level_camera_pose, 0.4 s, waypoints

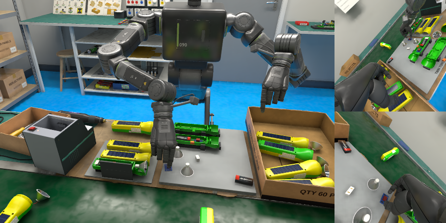R 8 528 606, 0 100 0, 6 0 -100, 11, tips 15 28 125, 15 65 126, 7 44 74, -10 40 66, -21 39 60. L 349 409 762, 0 100 0, 51 0 86, 31, tips 15 -15 124, 15 -79 125, 6 -43 74, -10 -40 66, -22 -39 60. Camera 1322, 0 50 87, 100 -1 0
R502632401500600500506500400011t500500500i500500500m500500500r500500500l500500500 L587602441500600500551500586031t500500500i500500500m500500500r500500500l500500500

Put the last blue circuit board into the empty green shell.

R502636402500600500506500400011 Lt501500500l501500500
